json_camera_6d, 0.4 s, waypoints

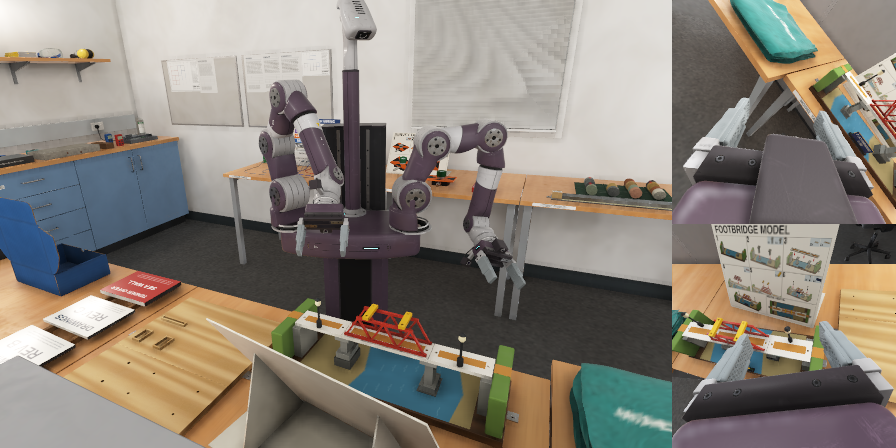R -36 61 963, -8 82 -57, -99 -1 12, 94. L 466 154 1108, 12 69 -71, -91 -21 -36, 94. Base. Camera 651, -3 -94 -35
{"right": {"position": [-0.036, 0.061, 0.963], "rotation": [-0.098, -0.577, -0.811, -0.992, -0.007, 0.125], "gripper": 0.094}, "left": {"position": [0.466, 0.154, 1.108], "rotation": [0.403, -0.688, -0.604, -0.907, -0.215, -0.362], "gripper": 0.094}, "base": [0.000, 0.000, 0.000]}

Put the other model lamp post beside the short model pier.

{"done": true}
